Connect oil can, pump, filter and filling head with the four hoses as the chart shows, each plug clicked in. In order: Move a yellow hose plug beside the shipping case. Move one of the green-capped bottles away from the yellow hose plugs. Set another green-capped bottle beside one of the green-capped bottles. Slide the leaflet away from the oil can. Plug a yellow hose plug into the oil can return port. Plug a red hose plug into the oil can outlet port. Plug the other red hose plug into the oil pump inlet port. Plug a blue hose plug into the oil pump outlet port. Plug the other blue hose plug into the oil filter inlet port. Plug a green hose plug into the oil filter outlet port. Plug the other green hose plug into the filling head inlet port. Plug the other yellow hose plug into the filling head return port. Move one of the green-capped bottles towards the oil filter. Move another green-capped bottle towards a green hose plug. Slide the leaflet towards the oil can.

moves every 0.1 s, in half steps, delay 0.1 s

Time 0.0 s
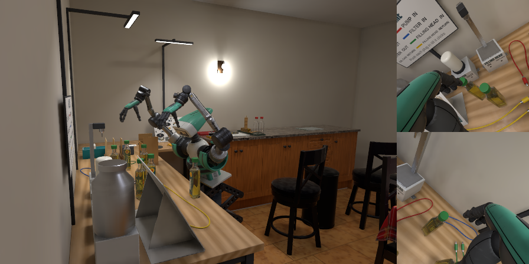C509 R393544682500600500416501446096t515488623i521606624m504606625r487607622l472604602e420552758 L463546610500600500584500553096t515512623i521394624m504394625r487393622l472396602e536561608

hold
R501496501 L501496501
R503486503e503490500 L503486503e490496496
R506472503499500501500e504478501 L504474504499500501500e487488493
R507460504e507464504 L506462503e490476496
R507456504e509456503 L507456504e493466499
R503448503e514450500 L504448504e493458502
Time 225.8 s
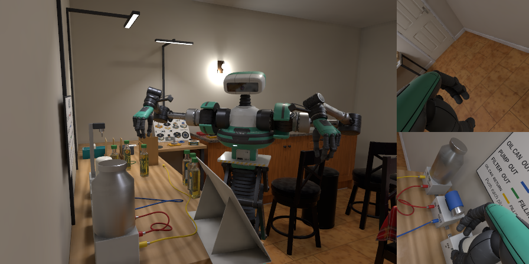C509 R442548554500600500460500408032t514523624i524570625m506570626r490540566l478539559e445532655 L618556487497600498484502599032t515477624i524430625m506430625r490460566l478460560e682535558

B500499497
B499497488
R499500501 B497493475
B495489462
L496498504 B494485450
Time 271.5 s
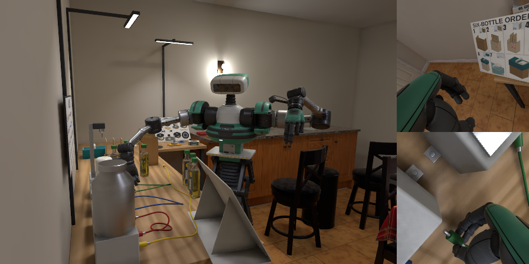C509 R421623570544569443476570567010t516533624i523560625m506556625r490543556l478542551e433550658 L599548523500600500536500593031t515476624i524430626m506430626r490460566l479461560e667533598

R463504484500498500500
R474502486
R481500491
R486498495499500501500
R486498495
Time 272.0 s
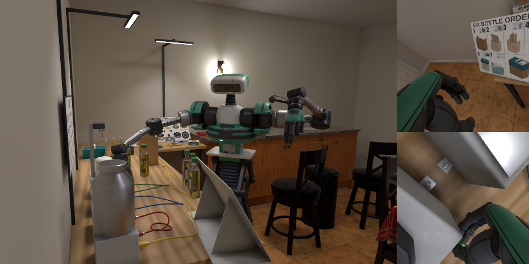C509 R414624566545569444475570567010t516533624i523560625m506556625r490543556l478542551e435551651 L599548523500600500536500593031t515476624i524430626m506430626r490460566l479461560e667533598

R487498493500502500500
hold
hold
hold
hold
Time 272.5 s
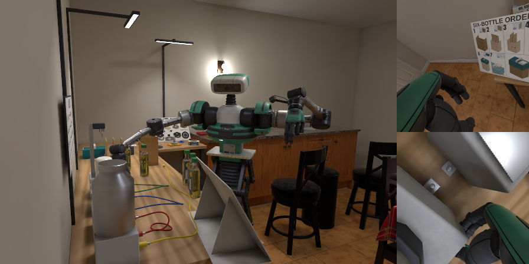C509 R413624566545569443476571567010t515533624i523559625m506556625r490543556l478542551e436551649 L600548523500600500536500593031t515476624i524430626m506430626r490460566l479461560e667533598

R489496497500504497500t505529488i498486495m499486493
R486494495501506496500t506534484i497483494m499483491
R486494492503508494500t506535483i497483493m500482490
R486496492t505535483i497482492m500483491
R481494491
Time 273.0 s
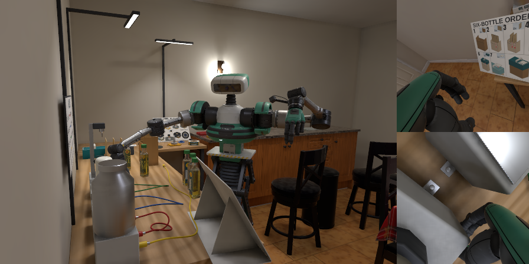C509 R412623565546568443481570568009t514534624i522560626m504556625r490543556l478542551e438552645 L600548523499600500536501593031t515476624i524430626m506430626r490460566l479461560e667533598

R480496495500502500500
R481498493
R481500491
R480500489
R480500489
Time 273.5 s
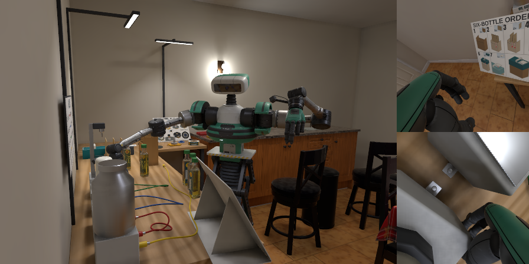C509 R411623564546568443481570569009t511535623i522561626m501557626r490543556l478542551e440552642 L600548524499600500536501593031t515476624i524430626m506430626r490460566l479461560e667533598

R479498493
R477496498
R476500499497500503500
R476502499496500504500
R480504498
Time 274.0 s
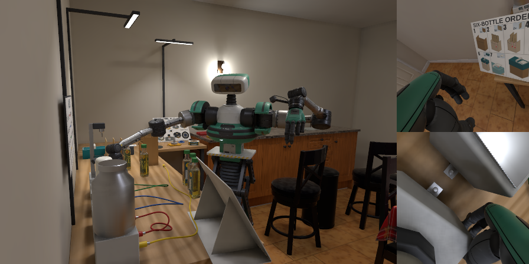C509 R410623564546569443479570568008t510536623i522561626m501558626r490543556l478542551e440552642 L600548523499600500536501593031t515476624i524430626m506430626r490460566l479461560e667533598

R484504496499500501500
R484504496
hold
hold
R483500495500504497500
R480496492501506496500
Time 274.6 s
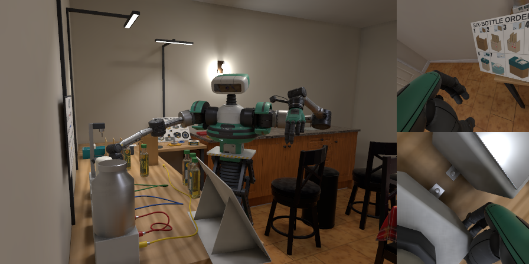C509 R409623564545569443478570568008t510536623i522561626m501558626r490543556l478542551e440552642 L600548524499600500536501593031t515476624i524430626m506430626r490460566l479461560e667533598

R479498491
R479500491
R479498493
R493506496501500499500
hold
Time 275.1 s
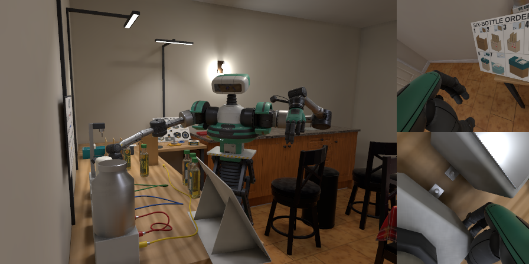C509 R409623564544569443480570569008t509536623i522561626m500559626r490543556l478542551e441552641 L601548524499600500536501593031t515476624i524430626m506430626r490460566l479461560e667533598

hold
R491506495
hold
hold
R494506494
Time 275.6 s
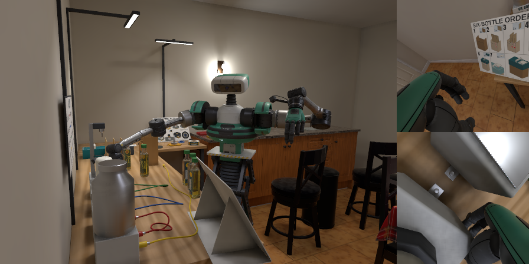C509 R410623564544569443479569569008t509536623i522561626m501558626r490543556l478542551e440552641 L600548524499600500536501593031t515476624i524430626m506430626r490460566l479461560e667533598

Rt509531485i498480492
Rt508521492i499487495m504486493r500499502l501499502
Rt506501499i501500498m505500497r500499504l501499503
R494506494t505489501i501508499m504510499r500498505l501497507
Rt505487502i500509500m503511499r500499504
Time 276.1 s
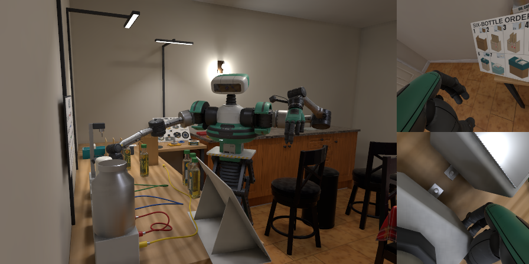C509 R410623564545569444480569569011t511536623i524563625m503561625r490542559l478541553e440552641 L600548524499600500536501593031t515476624i524430626m506430626r490460566l479461560e667533598

Rt505486502i500508501m502510500
Rt506490501i500503500m502505500r500500502l500500502
Rt508494501m501501500r500500502l500500502
R496502504i500499500m500499500r500500502
R495490514t505505500i500499500r500499503
